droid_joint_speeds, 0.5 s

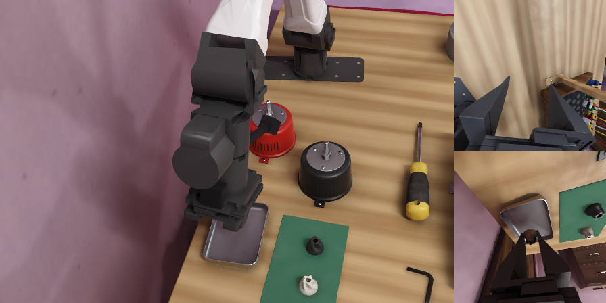R joints -12 21 98 44 91 0, 441 -385 40, 29 -9 -95, 20 98 -3, 25. L joints 2 -50 140 67 97 -118, 235 353 122, 39 10 -91, 82 -49 30, 75. Camera 899 -247 709, -65 -19 -74, -16 98 -11

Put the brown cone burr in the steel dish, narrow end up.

[0.01, 0.00, 0.03, -0.03, 0.00, 0.00, 0.70, 0.00, 0.00, 0.00, 0.00, 0.00, 0.00, 0.00]
